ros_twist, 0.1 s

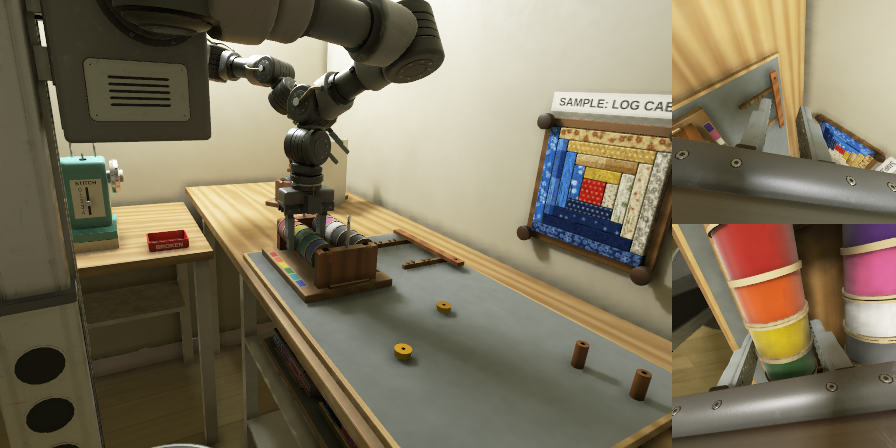R 367 -19 886, 0 0 -100, 100 -8 0, 57. L 581 194 1036, 61 -36 -71, 62 -34 71, 30. Base. Camera -32 -771 1206, 51 80 -31, 85 -52 4

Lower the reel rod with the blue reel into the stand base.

right_twist: {linear: {x: 0.000, y: 0.000, z: 0.000}, angular: {x: 0.00, y: 0.00, z: 0.00}}
right_gripper: {position: 0.047}
left_twist: {linear: {x: 0.000, y: 0.000, z: 0.000}, angular: {x: 0.00, y: 0.00, z: 0.00}}
left_gripper: {position: 0.030}
cmd_vel: {linear: {x: 0.000, y: 0.000}, angular: {z: 0.00}}
